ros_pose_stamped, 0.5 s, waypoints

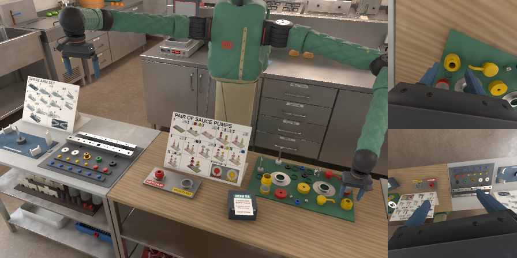R 863 -515 585, 0 0 -100, 0 -100 0, 110. L 749 625 73, 0 0 -100, 0 -100 0, 62. Base. Camera 1820 171 1044, -81 -20 -55, -24 97 0
right_pose: {position: {x: 0.8630, y: -0.5149, z: 0.5850}, orientation: {x: 1.000, y: 0.000, z: -0.001, w: 0.001}}
right_gripper: {position: 0.1100}
left_pose: {position: {x: 0.7494, y: 0.6246, z: 0.0725}, orientation: {x: 1.000, y: 0.001, z: 0.001, w: 0.000}}
left_gripper: {position: 0.0617}
base: {forward: 0.0000, left: 0.0000, turn_left: 0.000}

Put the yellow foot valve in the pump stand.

right_pose: {position: {x: 0.8635, y: -0.5148, z: 0.5847}, orientation: {x: 1.000, y: 0.000, z: -0.001, w: 0.001}}
left_pose: {position: {x: 0.7498, y: 0.6245, z: 0.0374}, orientation: {x: 1.000, y: 0.001, z: 0.000, w: 0.000}}
